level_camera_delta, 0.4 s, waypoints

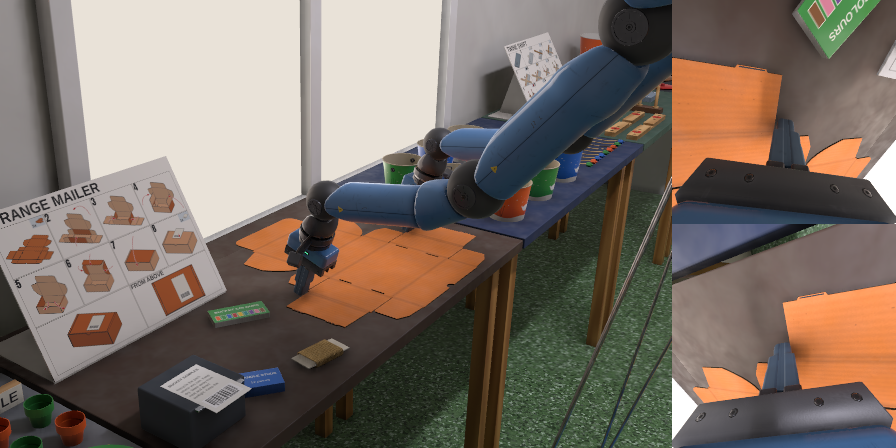R 182 738 1832, -27 96 11, 76 28 -58, 0. L -64 738 1491, -22 94 26, -78 -33 53, 0. Base. Camera 1513, 0 37 93, 100 -1 0

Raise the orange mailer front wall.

R564504450494498494500 L570504454494500491500 B500500500
